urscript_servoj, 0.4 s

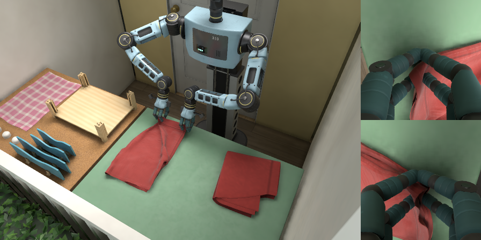R joints 76 51 -120 124 -148 63 95, 385 -175 34, 36 0 -93, -93 -1 -36, 0, tips 19 -8 128, 19 2 126, -19 8 129, -19 -10 129. L joints 58 18 -100 106 -147 83 97, 383 -4 34, 36 0 -93, 93 1 36, 0, tips 19 4 131, 19 -5 132, -19 -8 131, -19 8 132. Torso joints 745. Base. Camera 1282 577 1282, -56 -38 -74, -51 86 -6
servoj([1.3250, 0.8944, -2.1014, 2.1710, -2.5795, 1.0941, 1.6517]) # right
rq_move(255) # right
set_thumb([0.019, -0.008, 0.128]) # right
set_index([0.019, 0.002, 0.126]) # right
set_middle([-0.019, 0.008, 0.129]) # right
set_ring([-0.019, -0.010, 0.129]) # right
servoj([1.0038, 0.3159, -1.7382, 1.8430, -2.5615, 1.4442, 1.6861]) # left
rq_move(255) # left
set_thumb([0.019, 0.004, 0.131]) # left
set_index([0.019, -0.005, 0.132]) # left
set_middle([-0.019, -0.008, 0.131]) # left
set_ring([-0.019, 0.008, 0.132]) # left
set_torso([0.745])
set_base([0.000, 0.000, 0.0000])

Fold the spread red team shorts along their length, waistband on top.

servoj([1.4427, 0.9546, -2.0394, 2.2664, -2.4263, 1.1652, 1.5716]) # right
set_thumb([0.019, 0.008, 0.120]) # right
set_index([0.019, -0.020, 0.112]) # right
set_middle([-0.019, -0.021, 0.111]) # right
set_ring([-0.019, 0.020, 0.110]) # right
servoj([1.0913, 0.3380, -1.6620, 1.9296, -2.4568, 1.5341, 1.6583]) # left
set_thumb([0.019, -0.020, 0.116]) # left
set_index([0.019, 0.031, 0.105]) # left
set_middle([-0.019, 0.026, 0.107]) # left
set_ring([-0.019, -0.028, 0.106]) # left
